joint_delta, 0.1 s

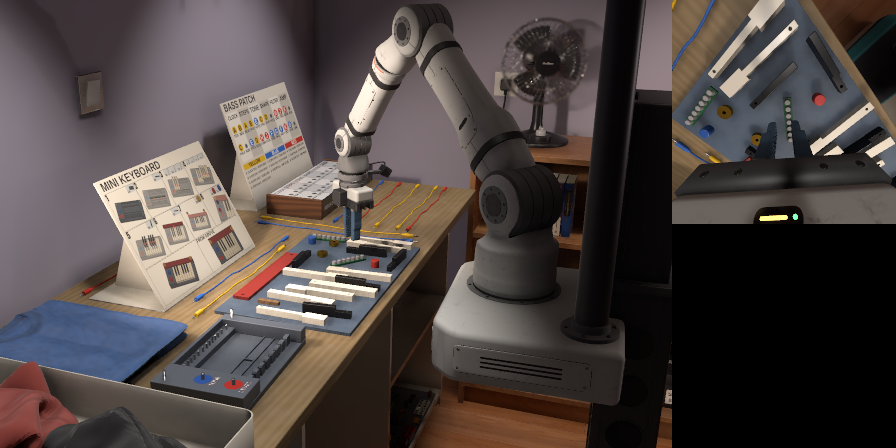R joints 42 44 99 0 37 -91, 479 -374 77, 0 0 -100, -76 65 0, 20. Torso joints 518. Base. Camera -66 1389 718, 30 -90 -32, -95 -32 0

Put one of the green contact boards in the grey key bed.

R498503505500492497500 B500500500
